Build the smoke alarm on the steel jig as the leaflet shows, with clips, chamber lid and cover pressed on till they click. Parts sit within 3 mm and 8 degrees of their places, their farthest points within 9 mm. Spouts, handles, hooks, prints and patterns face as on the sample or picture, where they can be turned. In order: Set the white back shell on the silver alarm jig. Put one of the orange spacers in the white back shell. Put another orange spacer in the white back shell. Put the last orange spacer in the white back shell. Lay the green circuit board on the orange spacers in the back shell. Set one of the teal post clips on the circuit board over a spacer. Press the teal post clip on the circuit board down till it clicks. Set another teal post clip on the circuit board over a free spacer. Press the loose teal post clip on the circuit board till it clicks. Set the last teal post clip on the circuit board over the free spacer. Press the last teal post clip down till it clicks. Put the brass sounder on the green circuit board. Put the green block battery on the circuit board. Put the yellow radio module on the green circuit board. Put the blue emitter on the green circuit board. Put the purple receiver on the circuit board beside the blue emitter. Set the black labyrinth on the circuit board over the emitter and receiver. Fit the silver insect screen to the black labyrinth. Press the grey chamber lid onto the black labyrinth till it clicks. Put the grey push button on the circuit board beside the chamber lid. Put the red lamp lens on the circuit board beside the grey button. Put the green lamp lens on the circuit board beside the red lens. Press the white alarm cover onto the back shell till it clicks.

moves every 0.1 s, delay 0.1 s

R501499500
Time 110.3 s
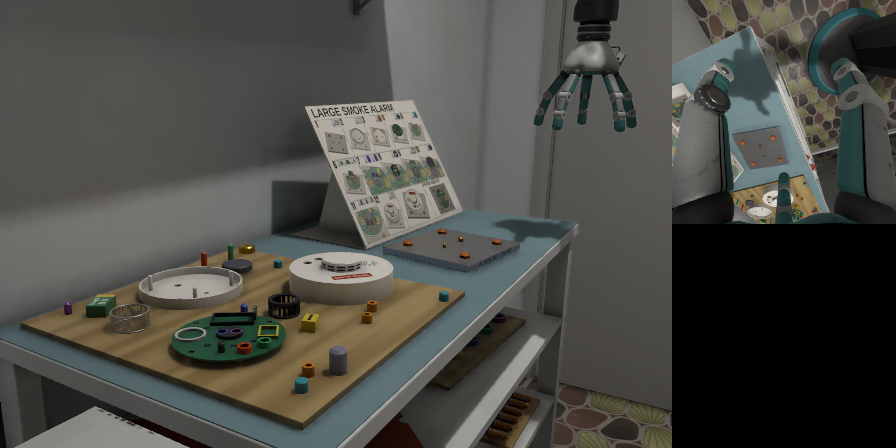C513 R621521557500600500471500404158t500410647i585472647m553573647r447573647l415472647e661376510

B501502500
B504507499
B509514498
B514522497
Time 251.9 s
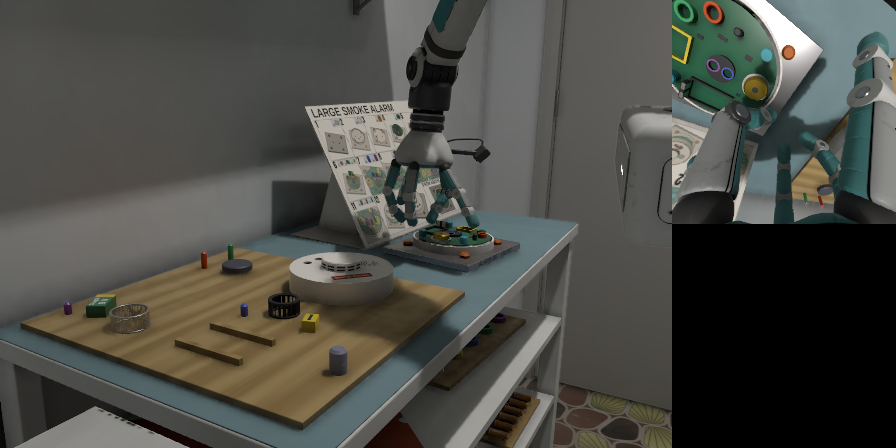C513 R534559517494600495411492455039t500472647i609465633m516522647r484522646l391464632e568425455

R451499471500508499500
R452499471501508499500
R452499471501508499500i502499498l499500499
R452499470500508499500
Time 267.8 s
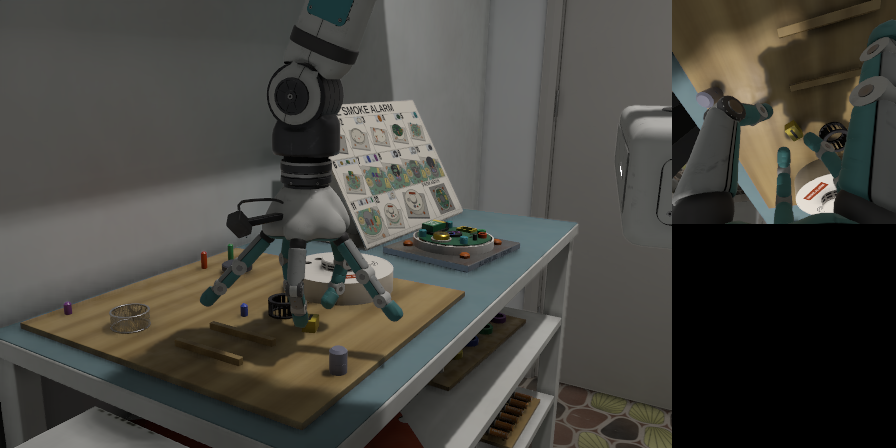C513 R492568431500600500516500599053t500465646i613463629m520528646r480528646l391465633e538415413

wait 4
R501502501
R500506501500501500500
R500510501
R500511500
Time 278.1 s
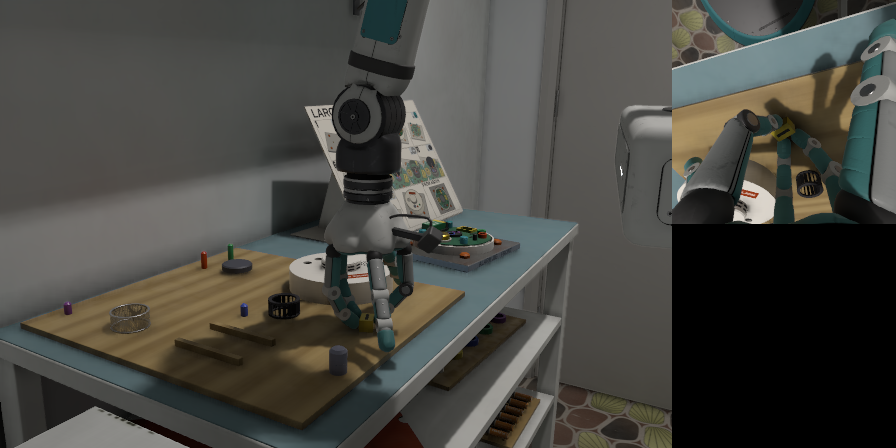C513 R510573437500600500401500517019t500483647i613463629m510514647r490515647l388464630e541415420

Rt500510494i496502504m495492495r505493495l503501502
R501499500t500515492i494502506m492489493r507490493l506502505
R501494500i494502505m493490494l506502505
R502487502i494502505l504501503
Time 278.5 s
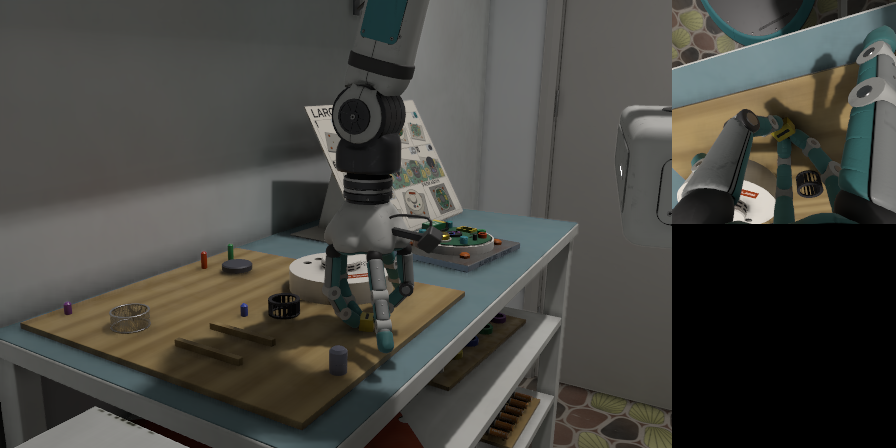C513 R510573437500600500401500517016t500484646i609465633m509513646r491513646l395466636e541415420

R506478509500497500500i494502505m495490494r505491495l503501502
R511473518500494500500i494502505
R517477532500491500500i494502504
R522484543500488500500
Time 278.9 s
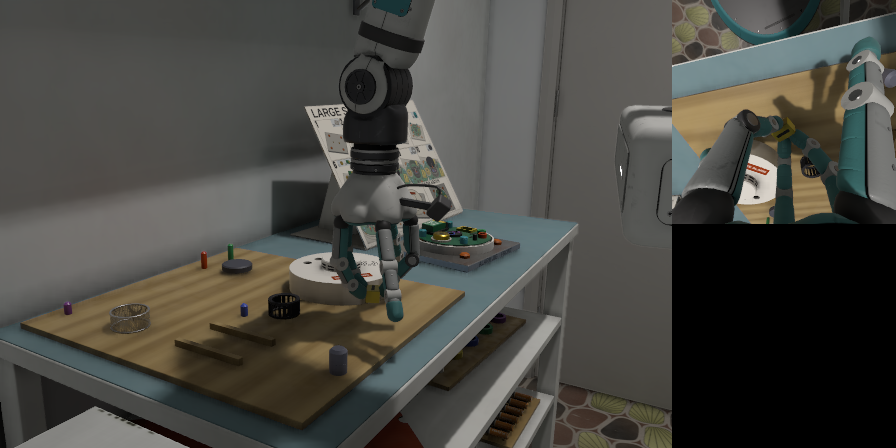C513 R513564443500600500401500511016t500484646i602467638m509513646r491514646l403468642e548410419

R524492548500487500500
R525496549500487500500i496501502l497499498
R526499549500487499500i495502503
R526499548501486499500
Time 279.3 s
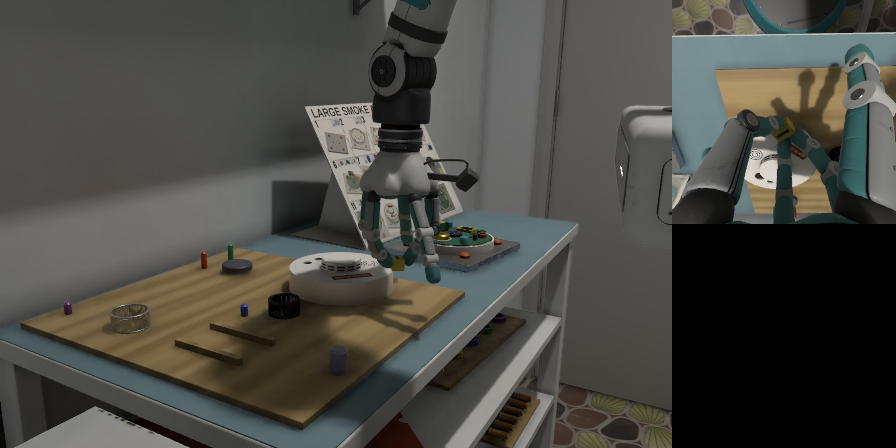C513 R523561463500600499400499492016t500484646i597468641m509513646r491513646l403469642e557409427

R526500548501486500500i495501502
R525499548501487500500
R525500548501487500500i497501501
R525500549501487500500i497501501r504490495
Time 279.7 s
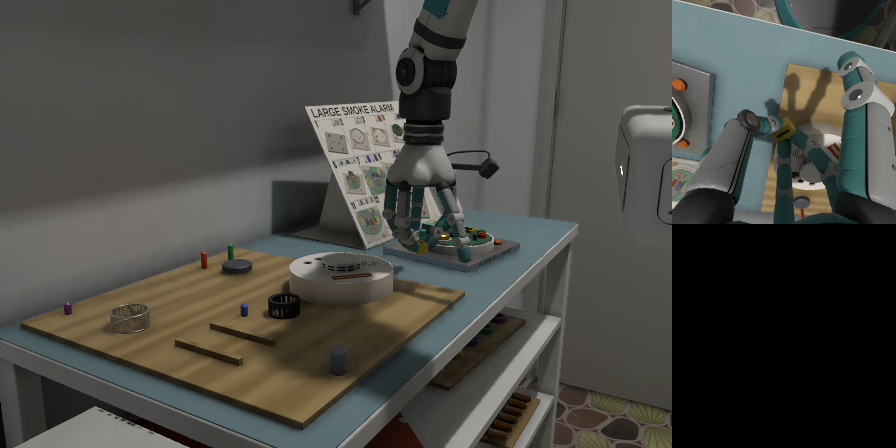C513 R534561484500600499404500472016t500484646i591470644m509513646r491513646l402468641e563412437

R526500548500487500500
R525499548500487499500
R525499548501487499500
R525499548501487500500m496489494
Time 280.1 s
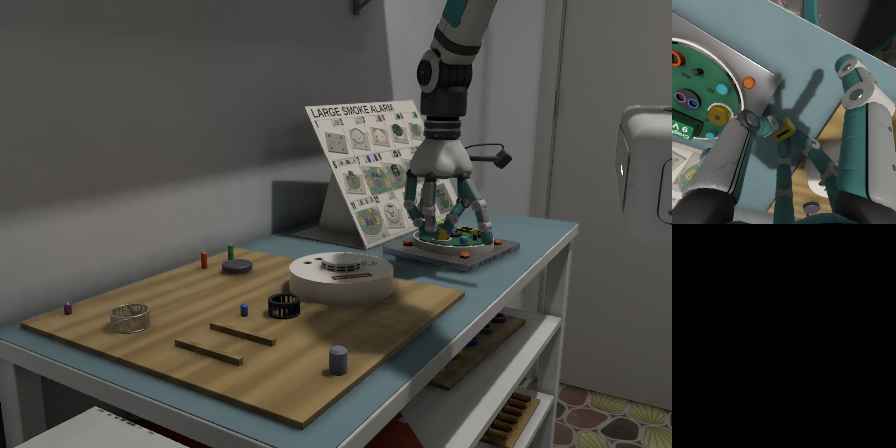C513 R544561506500600499412500453016t500484646i589471645m509513646r491513646l402468641e568417448

R525499547501487500500
R525500547501487500500
R525501547501487500500
R524502545501487500500
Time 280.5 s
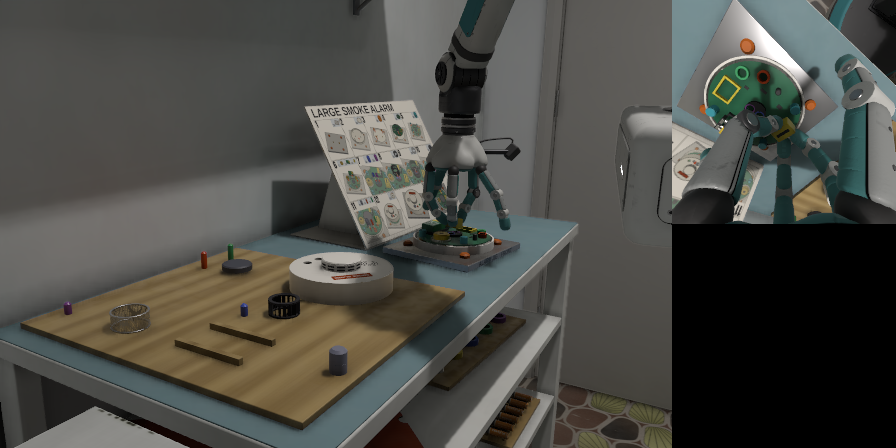C513 R555561527500600499422499437016t500484646i589471645m509513646r491513646l402468641e574425457

R520504538501489500500
R516506529501492500500
R510507517501495500500
R505507508
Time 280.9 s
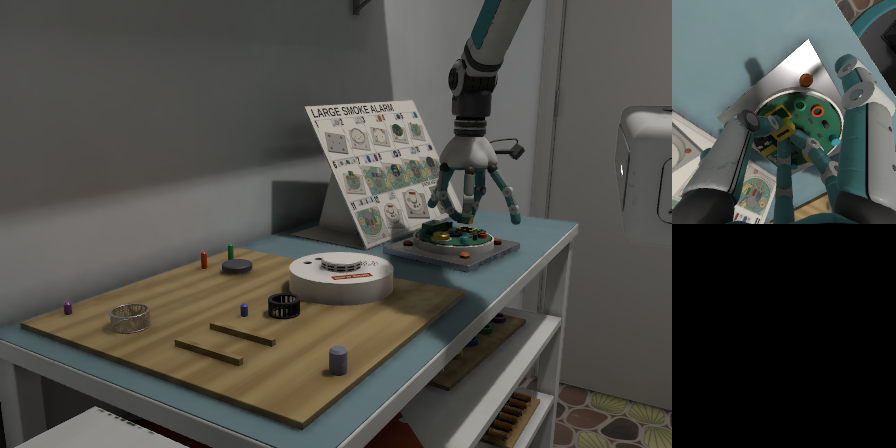C513 R563564542500600500433500426016t500484646i589471645m509513646r491513646l402468641e578435465

R501504502
hold
hold
hold
R501499499
